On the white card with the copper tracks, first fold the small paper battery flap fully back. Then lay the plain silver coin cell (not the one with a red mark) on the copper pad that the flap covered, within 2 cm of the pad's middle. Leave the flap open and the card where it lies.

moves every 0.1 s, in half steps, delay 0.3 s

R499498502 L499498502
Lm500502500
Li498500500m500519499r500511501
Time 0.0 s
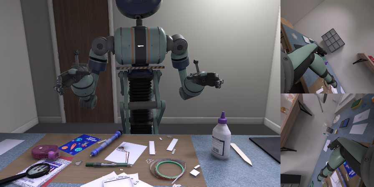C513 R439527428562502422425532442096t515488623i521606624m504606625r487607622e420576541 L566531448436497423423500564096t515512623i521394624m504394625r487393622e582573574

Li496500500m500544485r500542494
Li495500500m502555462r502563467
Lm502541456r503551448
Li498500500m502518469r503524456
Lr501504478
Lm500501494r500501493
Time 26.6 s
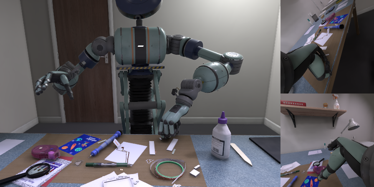C513 R423539427533564431443455431096t515488623i521606624m504606625r487607622e381551544 L527585421500600500578500563005t518468606i518439608m506457566r490459558e611517485

L462472487500494500500
L445470481500492500500
L436474476500490500500
L431480474500490500500
L429484474500490500500e424500461
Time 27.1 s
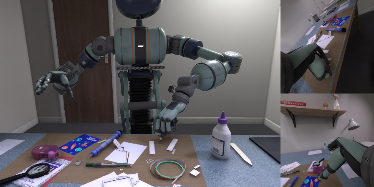C513 R423539427533564431443455431096t515488623i521606624m504606625r487607622e381551544 L522581419500600500576500565005t518468606i518440608m506456565r489458557e607516483

L429490474500490500500e419500464
L427496473500490500500e412504466
L429506474500490500500e410510472
L433510473500490500500
L440512477498492499500
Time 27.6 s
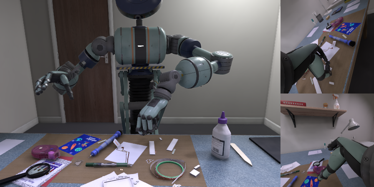C513 R423538427533564431443455431096t515488623i521606624m504606625r487607622e381551544 L504576411500600501569500572005t518468606i518440608m506456565r489458557e591515473

L449512483497494501500
L465510490499494502500
L480504495500496500500
hold
hold
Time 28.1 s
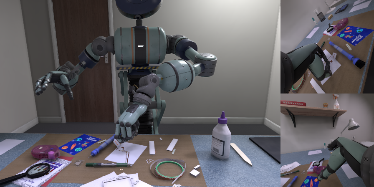C513 R423539427533564431443455431096t515488623i521606624m504606625r487607622e381551544 L487579404500600501564499577005t518468606i519440608m506456565r489458557e572517468

hold
hold
hold
hold
hold
hold
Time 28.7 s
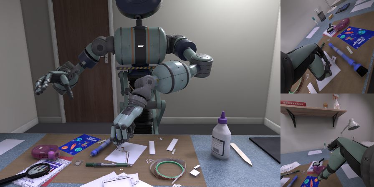C513 R423539427533564431443455431096t515488623i521606624m504606625r487607622e381551544 L485580403500600501562499578005t518468606i519440608m506456565r489458557e569517468

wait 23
L501504504498500499500
L501512504
L499516504
L499514504
L500512506
L500508506t501498499i500503498
L501504504t500499500i500501500
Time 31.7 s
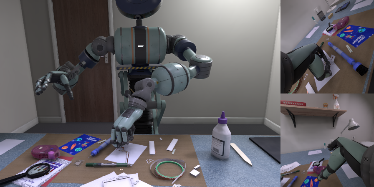C513 R423539427533564431443455431096t515488623i521606624m504606625r487607622e381551544 L484582403500600500562500578005t518468606i519440608m506456565r489458557e568519468

Lt500501500i500499500
hold
L501496504t500502500i500498500
Lt500503500i500496500m500501503r500501503
Lt499504500i499495500m500500506r500501505
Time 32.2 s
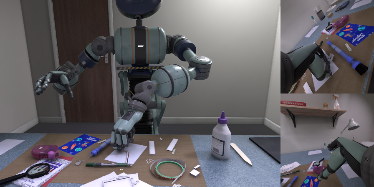C513 R423539427533564431443455431096t515488623i521606624m504606625r487607622e381551544 L484584403500600500562500578006t518468607i518440608m506456565r489458557e568520469

Lm500501507r501502506
Lm500500506r501501505
Lr500501504
Lm500500502
L501496504r500500501
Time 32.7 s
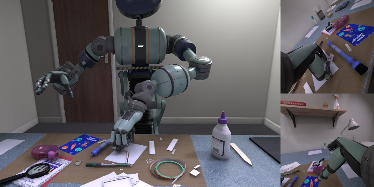C513 R423539427533564431443455431096t515488623i521606624m504606625r487607622e381551544 L484584403500600500562500578013t517473606i517434608m506457571r490460563e568520469

L501492504m500500501
L501486504497500501500t500502500i500497500
L502476507497500503500t500506501i499494500
L509464511495500509500t499509502i499491500
L515452518489500515500t498511502i498490501
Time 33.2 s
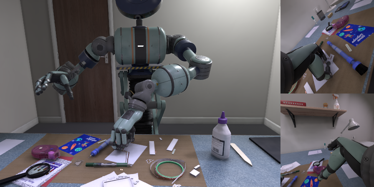C513 R423539427533564431443455431096t515488623i521606624m504606625r487607622e381551544 L484583403500600500562500578013t517473606i517434608m506457574r490460566e568520469

L525444525485502520500t498511506i499489506e563500513
L533442534481502525500t499511510i499489511e579504523
L540442543478500528500t500510513i500490514e587520536
L546450552479500531500t500506509e588538551
L551456554479502531500t500502505
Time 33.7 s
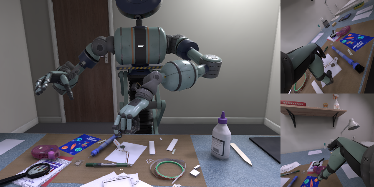C513 R423539427533564431443455431096t515488623i521606624m504606625r487607622e381551544 L488572406487599490562516577035t515487611i515419612m506457574r490460566e579519470

L553462556477502530500i500500501
L551468555478500528500t500501501
L548476552481500525500
L540482543484502522500
L528490531489502515500
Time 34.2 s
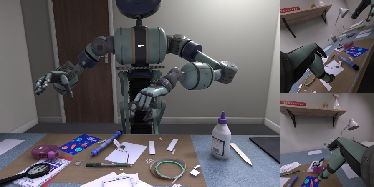C513 R423539427533564431443455431096t515488623i521606624m504606625r487607622e381551544 L500558418461587470552548571046t515494623i515411624m506457574r490460566e604528486

L515494518493500508500
hold
L501500504
hold
hold
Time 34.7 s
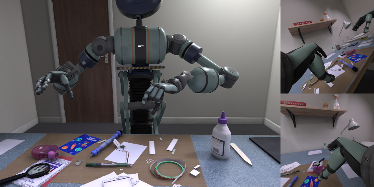C513 R423539427533564431443455431096t515488623i521606624m504606625r487607622e381551544 L508554425448576461544562564048t515496623i515411624m506457574r490460566e615537501

hold
hold
hold
hold
hold
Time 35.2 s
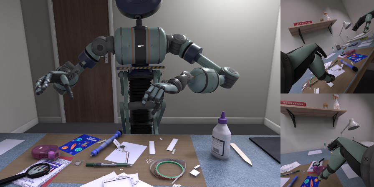C513 R423539427533564431443455431096t515488623i521606624m504606625r487607622e381551544 L508554426448577461544562564048t515496623i515411624m506457574r490460566e615537502

hold
hold
hold
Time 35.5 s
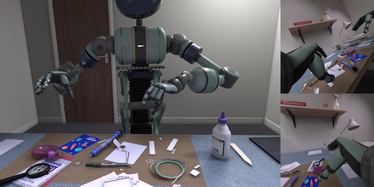C513 R423539427533564431443455431096t515488623i521606624m504606625r487607622e381551544 L508554426448577461544562564048t515496623i515411624m506457574r490460566e615537502

hold
hold
hold
hold
hold
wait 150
done
